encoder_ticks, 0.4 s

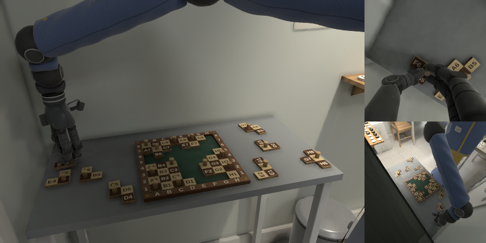R joints 100 -10 -123 55 -65 27 -35, 911 199 35, 0 1 -100, -97 -23 0, 2, tips 0 -13 177, 15 11 178, -15 12 179. Torso joints 627. Camera 96 300 514, 75 -49 -45, -56 -83 -2
3184,1931,644,2669,1307,2360,1653,2,0,-13,177,15,11,178,-15,12,179,627

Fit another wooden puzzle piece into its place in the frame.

3223,1969,659,2740,1304,2359,1625,0,0,-10,176,15,8,177,-15,9,178,627
